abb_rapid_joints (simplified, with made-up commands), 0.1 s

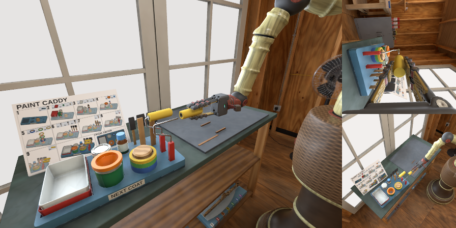R joints -33 25 44 97 128 82 -79, 450 527 1050, 11 99 1, 0 -1 100, 31. Torso joints 264. Base. Camera 46 945 1278, 74 -55 -38, -61 -79 -4
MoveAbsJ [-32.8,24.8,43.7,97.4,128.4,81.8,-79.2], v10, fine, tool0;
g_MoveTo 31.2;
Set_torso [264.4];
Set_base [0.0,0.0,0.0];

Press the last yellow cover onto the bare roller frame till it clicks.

MoveAbsJ [-33.7,24.7,43.9,97.5,129.3,81.7,-79.5], v40, fine, tool0;
g_MoveTo 0.0;
Set_base [0.0,-0.1,0.0];
